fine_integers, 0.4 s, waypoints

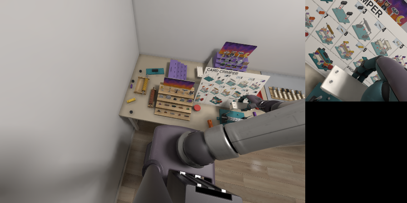R 414 -364 178, -1 1 -100, 100 9 -1, 45, tips 16 16 124, 23 76 125, 7 76 125, -10 43 56, -22 42 51. Base. Camera 1 163 881, 42 8 -90, 19 -98 0
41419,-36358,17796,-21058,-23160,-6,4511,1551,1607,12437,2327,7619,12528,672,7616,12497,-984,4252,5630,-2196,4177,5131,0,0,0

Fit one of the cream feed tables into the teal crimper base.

41873,-40380,9449,-22115,-22230,81,3061,1647,3232,12201,2269,6795,12411,647,6791,12300,-995,4226,5625,-2145,4136,5165,9,-10,0
